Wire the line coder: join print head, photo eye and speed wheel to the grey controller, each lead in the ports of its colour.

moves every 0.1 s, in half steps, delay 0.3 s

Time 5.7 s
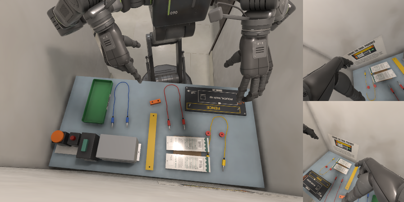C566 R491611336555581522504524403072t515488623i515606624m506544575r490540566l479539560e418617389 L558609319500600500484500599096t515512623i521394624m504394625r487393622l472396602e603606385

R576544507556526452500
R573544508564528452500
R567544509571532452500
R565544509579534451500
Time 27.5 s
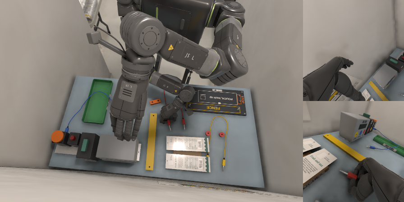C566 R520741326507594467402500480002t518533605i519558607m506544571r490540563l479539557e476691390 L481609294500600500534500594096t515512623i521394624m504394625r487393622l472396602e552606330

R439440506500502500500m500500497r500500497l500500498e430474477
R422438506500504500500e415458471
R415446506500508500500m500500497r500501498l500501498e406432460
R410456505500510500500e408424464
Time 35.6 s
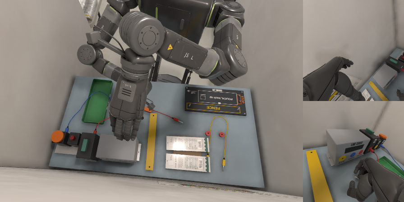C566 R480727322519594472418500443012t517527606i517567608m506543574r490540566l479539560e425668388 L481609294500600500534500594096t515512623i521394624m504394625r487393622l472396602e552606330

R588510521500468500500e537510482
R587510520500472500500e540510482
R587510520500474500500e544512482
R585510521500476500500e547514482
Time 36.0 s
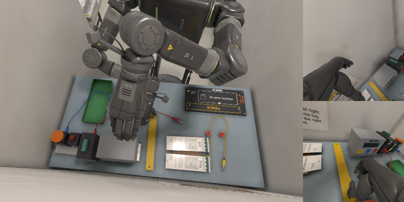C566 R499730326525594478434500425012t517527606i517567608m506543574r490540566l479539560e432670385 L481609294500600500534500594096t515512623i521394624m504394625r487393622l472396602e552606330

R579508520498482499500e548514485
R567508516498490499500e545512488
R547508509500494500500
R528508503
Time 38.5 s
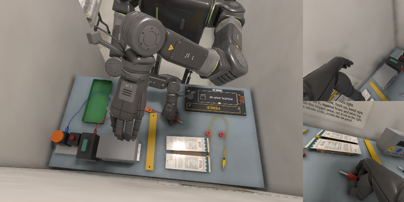C566 R530741330530594485454500411006t518531607i518563608m506543574r490540566l479539560e453678380 L481609294500600500534500594096t515512623i521394624m504394625r487393622l472396602e552606330

Rt500499499i500499499
Rt501503497i501496497m500500498r500500498l500500498
Rt501507496i501493496m500500497r500500497
Rt501508496m500500497l501500497
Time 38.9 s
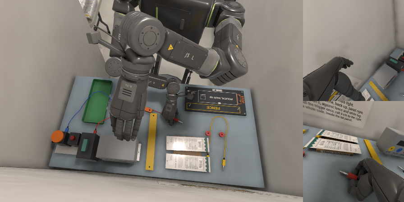C566 R530742330530594485454500411004t518532607i518559608m507543574r490540566l479539560e453678380 L481609294500600500534500594096t515512623i521394624m504394625r487393622l472396602e552606330

R502496501t500509497i501491496m500500497r500500497
R502488501i502491496m500500497r500500497l501501497
R499478502i502490496m500500497r500500497e494488491
R496470502m500500497r500500497l500500498e490482490
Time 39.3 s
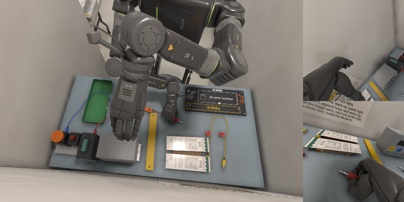C566 R530742330530594485454500411002t518534605i518559607m507543570r490540563l479539557e453678380 L481609294500600500534500594096t515512623i521394624m504394625r487393622l472396602e552606330

R490466503m500500497r500500497l500500498e486482492
R482462502e476482495
R473462503t501509496m500500497r500501498l500501498e468482497
R460460504500504500500e462482502
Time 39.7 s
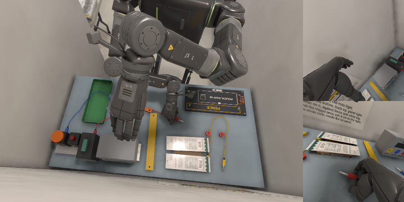C566 R529736330530594484454500411002t518534606i519558608m507543567r491540559l479540554e451675379 L481609294500600500534500594096t515512623i521394624m504394625r487393622l472396602e552606330

R452460505500510500500e458482504
R447462506500516500500i501491494m500501499r499501499l500501499e461484507
R445462505500520500500e464488509
R445464505500526500500e469490510
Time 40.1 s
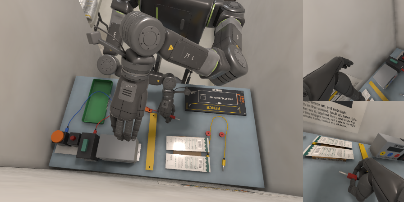C566 R521728330530594483451500413002t518534606i519558608m507543564r491541558l479541552e443671379 L481609294500600500534500594096t515512623i521394624m504394625r487393622l472396602e552606330

R445472505500528500500m500501499r500501499e476494510
R443478501500530500500e477498511
R440486499500532500500e479502512
R440494499500534500500e484504513
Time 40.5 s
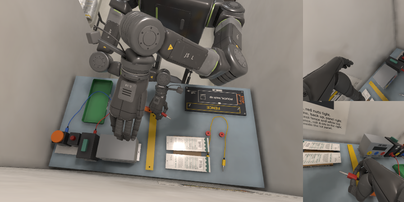C566 R509721331527594478437500423003t518534606i518558608m507545563r490542557l478541551e436669381 L481609294500600500534500594096t515512623i521394624m504394625r487393622l472396602e552606330

R438498498499536502500e485504514
R436500496499536502500e485506514
R436500496500536500500e485506514
R435500495500538500500e488506514
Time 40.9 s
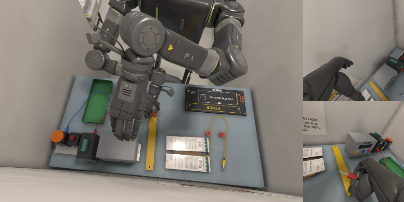C566 R495719330520594472419500441003t518534606i518558608m507545562r490542556l478541551e432670384 L481609294500600500534500594096t515512623i521394624m504394625r487393622l472396602e552606330

R435500495502538501500e488504514
R436500496502536501500e489504512
R436500496500536500500e487504511
R436500496499534502500e487502511
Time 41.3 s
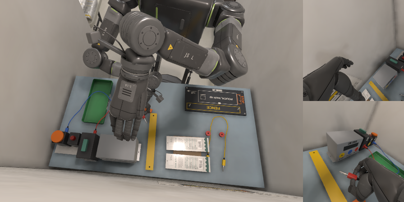C566 R481720329512594468406500465003t518534606i518558608m507545562r490542556l478541551e429671387 L481609294500600500534500594096t515512623i521394624m504394625r487393622l472396602e552606330

R437500495499532502500e487502511
R438504490500532500500e490500510
R441510490500530500500e493502507
R446514483499526502500
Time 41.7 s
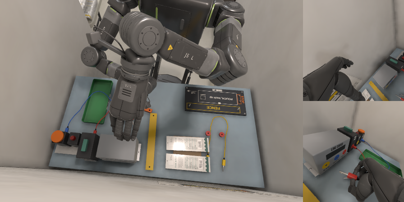C566 R466720328503594466400500490003t518534606i518558608m507545562r490542556l478541551e426671390 L481609294500600500534500594096t515512623i521394624m504394625r487393622l472396602e552606330

R448522480499522502500
R451524475500514500500
R453524476500508500500
R459520478
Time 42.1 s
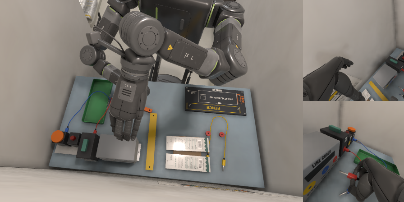C566 R453724324496594466401500511003t518534606i518558608m507545562r490542556l478541551e425672391 L481609294500600500534500594096t515512623i521394624m504394625r487393622l472396602e552606330

R471516482499502502500
R483508483
R493502485500500500500
R497498490
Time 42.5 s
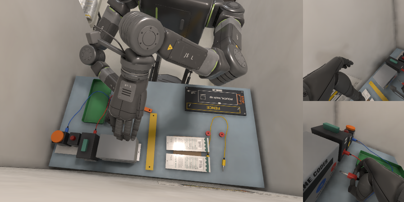C566 R444729319495594466401500515003t518534606i518558608m507545562r490542556l478541551e424672392 L480609294500600500534500594096t515512623i521394624m504394625r487393622l472396602e552606330

hold
hold
hold
hold
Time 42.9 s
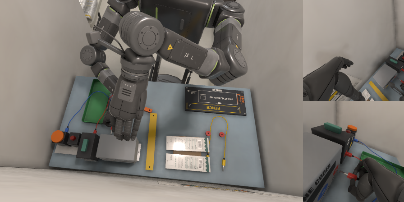C566 R443730317495594466401500515003t518534606i518558608m507545562r490542556l478541551e425672391 L481609294500600500534500594096t515512623i521394624m504394625r487393622l472396602e552606330

hold
R503498502
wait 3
R502498494
R500498486e508492489
R500496486e506490487
R501496488
R501498491
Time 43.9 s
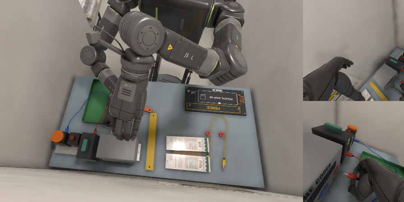C566 R443730316495594466401500515003t518534606i518558608m507545562r490542556l478541551e426672390 L481609294500600500534500594096t515512623i521394624m504394625r487393622l472396602e552606330

R500496493
hold
R500498500
hold
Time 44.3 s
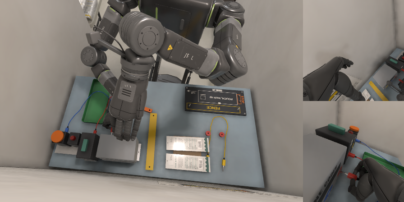C566 R443730313495594466401500515003t518534606i518558608m507545562r490542556l478541551e427671389 L481609294500600500534500594096t515512623i521394624m504394625r487393622l472396602e552606330

R502498501
Rt502511495i503488492m500500501
R502496494500504500500t503519489i505481486m500500502l500500501
R502496487500506500500t503525484i504476481m500500501
